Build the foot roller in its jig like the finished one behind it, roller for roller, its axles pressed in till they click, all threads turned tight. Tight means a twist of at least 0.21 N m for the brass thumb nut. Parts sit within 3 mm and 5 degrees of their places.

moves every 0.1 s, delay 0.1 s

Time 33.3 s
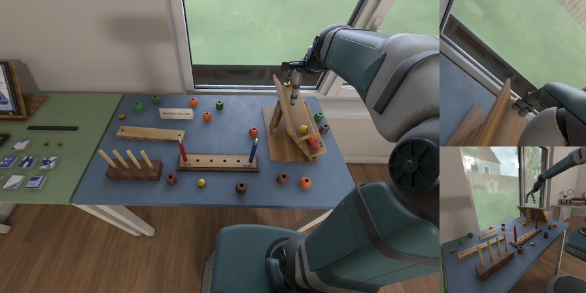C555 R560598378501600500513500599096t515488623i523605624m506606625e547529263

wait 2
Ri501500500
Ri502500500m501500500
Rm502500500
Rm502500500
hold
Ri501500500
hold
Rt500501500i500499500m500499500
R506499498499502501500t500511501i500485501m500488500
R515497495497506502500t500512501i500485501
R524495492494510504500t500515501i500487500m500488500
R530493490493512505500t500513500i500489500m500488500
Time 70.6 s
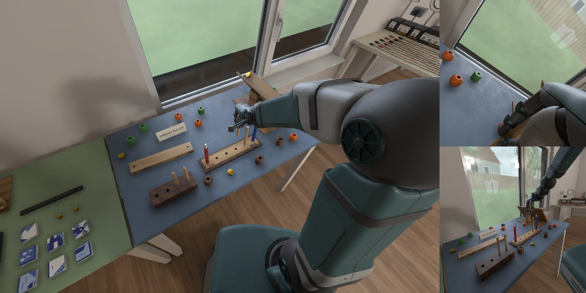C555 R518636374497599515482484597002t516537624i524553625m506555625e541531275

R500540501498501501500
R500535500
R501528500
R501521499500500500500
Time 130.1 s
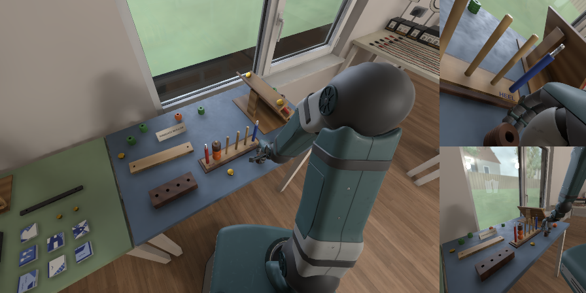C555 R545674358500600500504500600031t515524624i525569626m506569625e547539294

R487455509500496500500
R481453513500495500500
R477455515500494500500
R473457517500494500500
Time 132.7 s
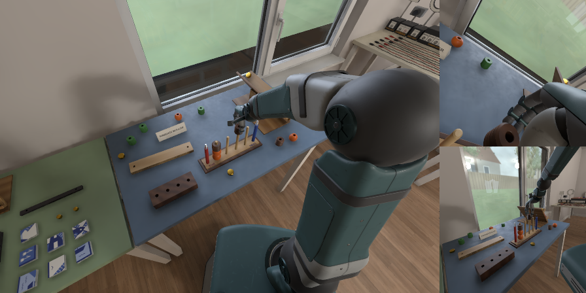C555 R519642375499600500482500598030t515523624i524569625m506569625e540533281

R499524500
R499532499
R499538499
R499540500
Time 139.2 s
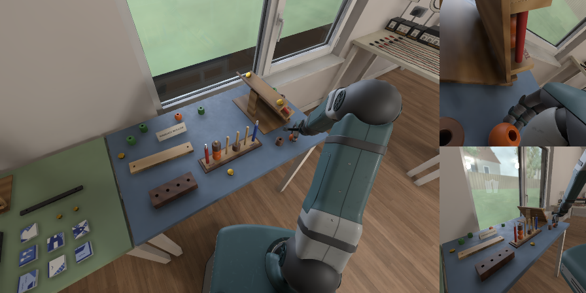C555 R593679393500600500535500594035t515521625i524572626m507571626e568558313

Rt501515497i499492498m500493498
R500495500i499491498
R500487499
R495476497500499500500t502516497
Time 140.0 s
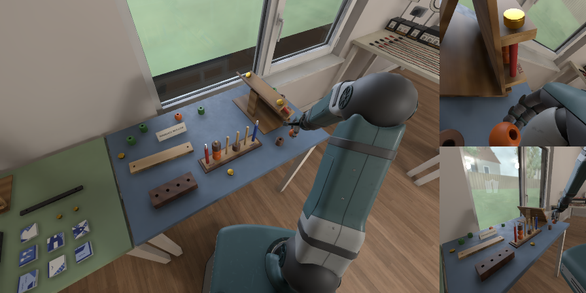C555 R587667390500600501532499595033t515523624i524571625m507570625e563549305

R457468480499492500500t502520495i498489498
R455470479499492500500
R453472480500491500500
R451473479500491500500
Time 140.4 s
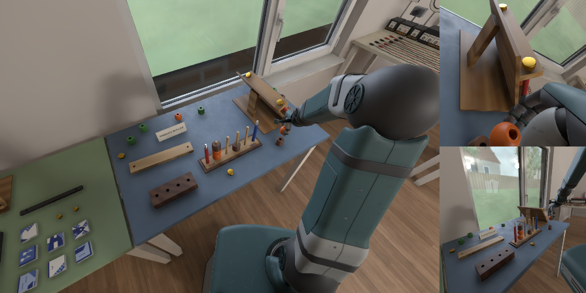C555 R570653382500600501521499598033t515523624i524571626m506570625e554538291

R451474479499490501500
R450475479499490501500
R450476479499489500500
R450477479499488500500
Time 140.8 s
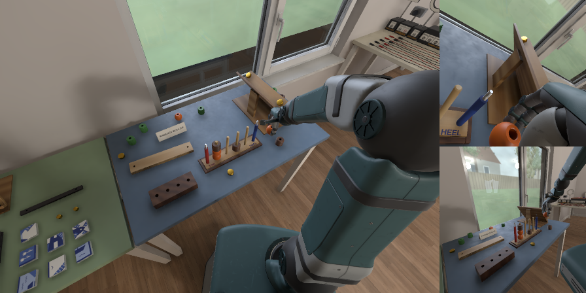C555 R551642373500600501507499600033t515523624i524571626m506570625e547532277

R451478480500489501500
R458482483500490501500
R468486487499492501500
R479492492499495500500
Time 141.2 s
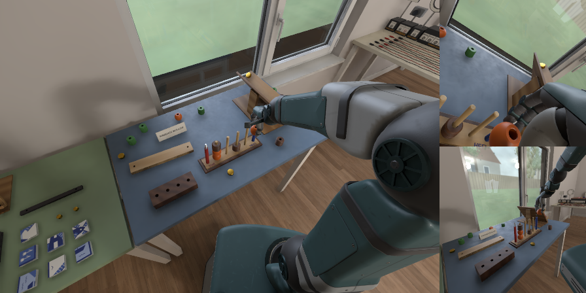C555 R532633365500600501491499600033t515523624i524571626m506570625e545529264

R489497497
hold
hold
hold
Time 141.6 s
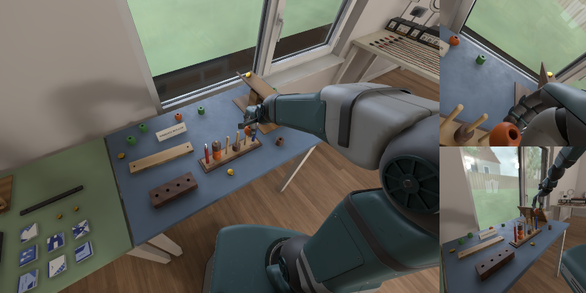C555 R527631362500600500487500599033t515523624i524571626m506570625e544529262

R500500500t501520495 B504500501
B517500501
B532500500
B542500500
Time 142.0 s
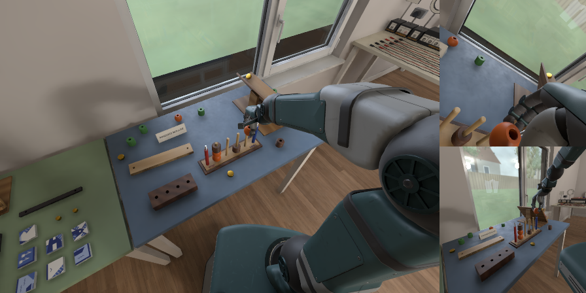C554 R527630363500600500487500599033t515523624i524571626m506570625e544529261

B542500500
R500499499 B531500500
B514500500
hold
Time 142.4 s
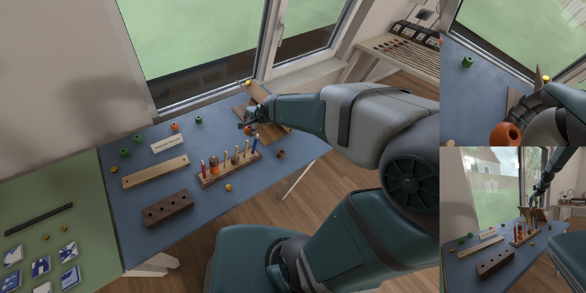C555 R527631362500600500487500599033t514523624i524571626m506570625e544529260

hold
hold
hold
hold
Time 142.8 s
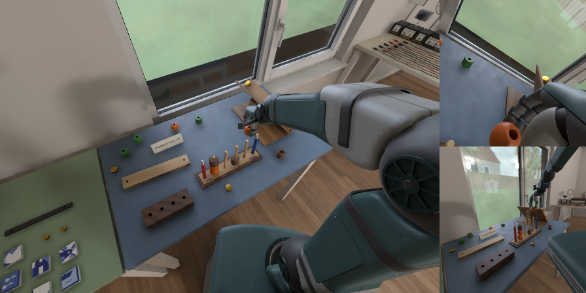C555 R527631362500600500487500599033t514523624i524571626m506570625e544529261

hold
R500511501
R500522502
R500526502
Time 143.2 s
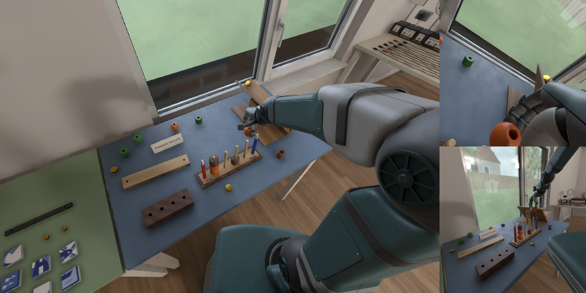C555 R527634363500600500487500599033t514523624i524571626m506570625e544529263

R500522501
R501517500
R501513500
R500511500
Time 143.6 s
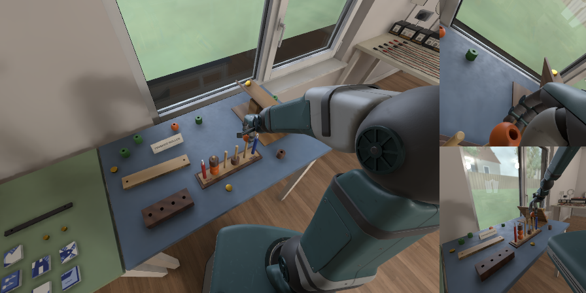C555 R527642363500600500487500599033t514523624i524571626m506570625e543530270

R500512500
R501517499
R502523499
R501530499
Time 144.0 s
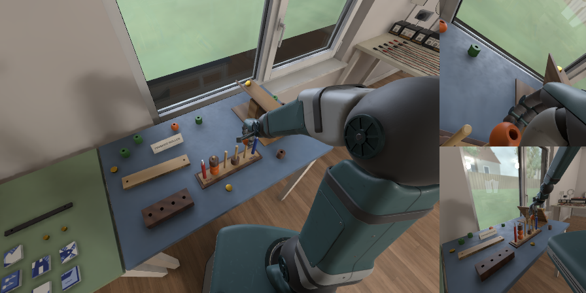C555 R527649363500600500487500599033t514523624i524571626m506570625e543531274

R500535500
R500537500
R500535500
R500527500
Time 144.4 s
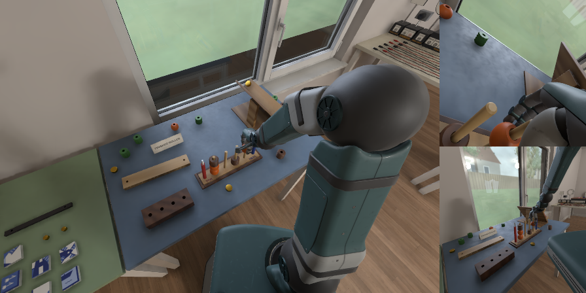C555 R528663363500600500487500599033t514523624i524571626m506570625e541535286

R500518500
R500508499
R500503499
hold
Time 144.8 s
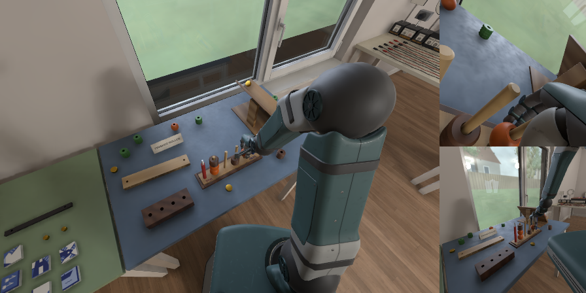C555 R527670363500600500487500599033t514523624i524571626m506570625e540539294

hold
R500499500t501515497i499491498m501494498
R500496500t500505499i500497499m500498499
R500488500t500499500i500501500m500501500
R500478500t500497500i500503500m499503500
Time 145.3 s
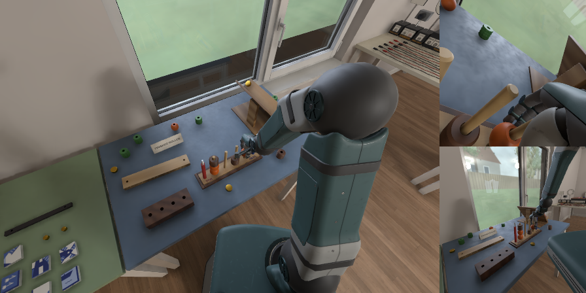C555 R527669363500600500487500599034t514522624i524571625m506571625e540539293

R500465500t500495500i500505500m500505500
R500456500t501491500i500510500m500510500
R500455500t501493500i500507500m501507500
R500461501t501496500i500504500
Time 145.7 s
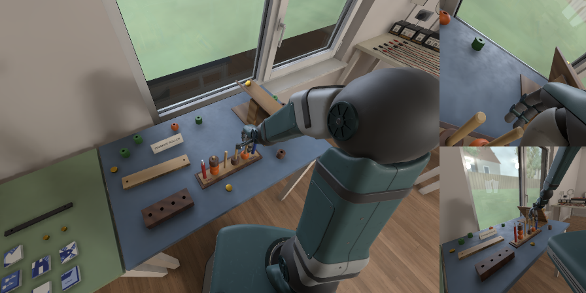C555 R527654363500600500487500599048t514515624i524579626m506578625e542533281

R497470504
R491479509500499500500i500499500
R481487519500496500500
R473493529500494500500
